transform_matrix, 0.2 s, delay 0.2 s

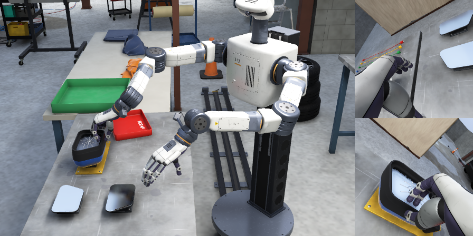R 766 -193 131, 12 -10 -99, 77 -62 15, 15, tips 15 32 125, 24 62 126, 6 62 125, -10 40 66, -21 39 60. L 780 249 183, 11 -2 -99, -98 19 -11, 96, tips 15 16 121, 21 -110 122, 4 -110 123, -13 -111 119, -28 -108 100. Base. Camera 1427 1174 975, -55 -70 -45, -78 62 -2
right matrix: 0.624 0.773 0.117 0.766 0.781 -0.616 -0.099 -0.193 -0.005 0.153 -0.988 0.131; gripper: 0.015; thumb: 0.015 0.032 0.125; index: 0.024 0.062 0.126; middle: 0.006 0.062 0.125; ring: -0.010 0.040 0.066; little: -0.021 0.039 0.060
left matrix: -0.189 -0.976 0.107 0.780 -0.982 0.188 -0.016 0.249 -0.004 -0.108 -0.994 0.183; gripper: 0.096; thumb: 0.015 0.016 0.121; index: 0.021 -0.110 0.122; middle: 0.004 -0.110 0.123; ring: -0.013 -0.111 0.119; little: -0.028 -0.108 0.100
base: 0.000 0.000 0.000

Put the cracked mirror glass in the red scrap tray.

right matrix: 0.627 0.769 0.120 0.766 0.779 -0.619 -0.101 -0.193 -0.004 0.157 -0.988 0.126; thumb: 0.015 0.032 0.124; ring: -0.010 0.040 0.067
left matrix: -0.189 -0.976 0.106 0.780 -0.982 0.188 -0.017 0.250 -0.003 -0.108 -0.994 0.182; thumb: 0.015 0.017 0.120; index: 0.021 -0.109 0.122; little: -0.028 -0.109 0.100
